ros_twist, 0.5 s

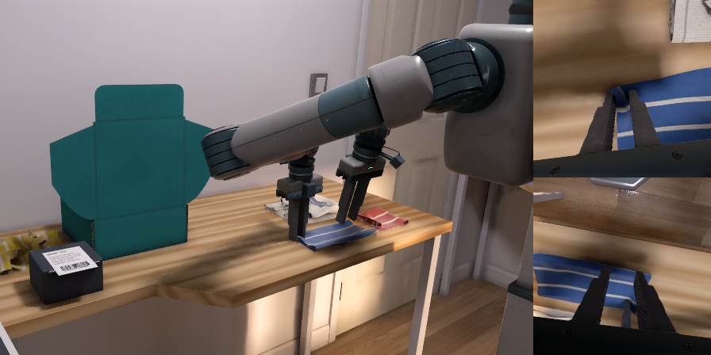R 375 85 99, 21 0 -98, 0 100 0, 35. L 506 128 13, 0 -3 -100, -2 -100 3, 20. Base. Camera -411 1080 547, 71 -64 -27, -66 -75 6

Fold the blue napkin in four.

right_twist: {linear: {x: 0.000, y: 0.000, z: 0.000}, angular: {x: 0.00, y: 0.00, z: 0.00}}
right_gripper: {position: 0.035}
left_twist: {linear: {x: 0.002, y: -0.008, z: 0.000}, angular: {x: 0.01, y: 0.01, z: 0.00}}
left_gripper: {position: 0.010}
cmd_vel: {linear: {x: 0.000, y: 0.000}, angular: {z: 0.000}}
